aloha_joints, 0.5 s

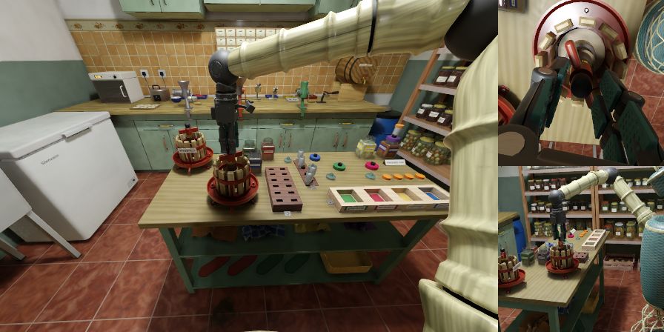R joints 143 24 55 101 -44 -78 -17, 668 -30 234, 0 0 -100, -96 29 0, 37. Torso joints 400. Base. Head -9 33. Camera 138 -14 489, 83 -13 -54, -16 -99 0
[2.495, 0.423, 0.954, 1.759, -0.774, -1.354, -0.300, 0.33, 0.400, 0.000, 0.000, 0.000, -0.156, 0.576]

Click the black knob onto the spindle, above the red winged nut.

[2.516, 0.428, 0.963, 1.736, -0.751, -1.383, -0.318, 0.62, 0.400, 0.000, 0.000, 0.000, -0.156, 0.576]
